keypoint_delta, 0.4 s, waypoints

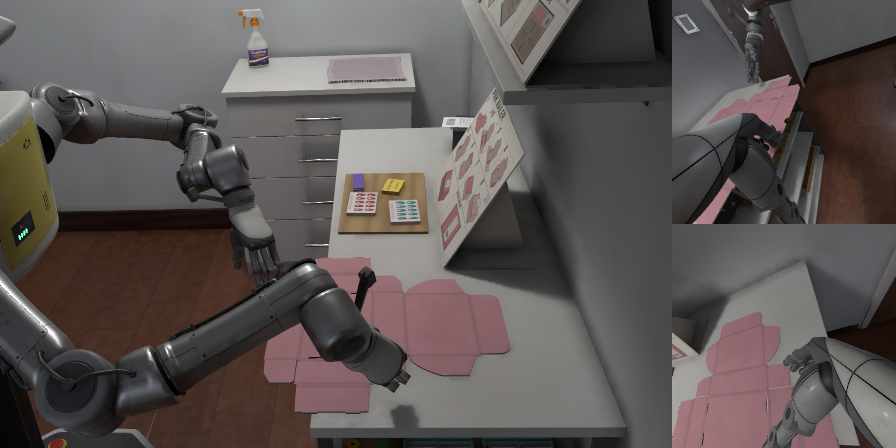R 16 760 967, -23 49 84, 76 63 -16, 104, tips 9 -10 133, 25 113 135, 7 112 136, -11 113 131. L -217 825 1289, -9 99 -6, -61 -1 79, 104, tips 9 10 133, 25 -113 135, 7 -112 135, -11 -113 131. Base. Camera 1659, -2 48 88, 100 5 0

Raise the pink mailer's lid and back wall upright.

R515539481550396521515434549t500500500i500500500m500500500r500500500 L500500500500499501500499501t500500500i500500500m500500501 B500500500
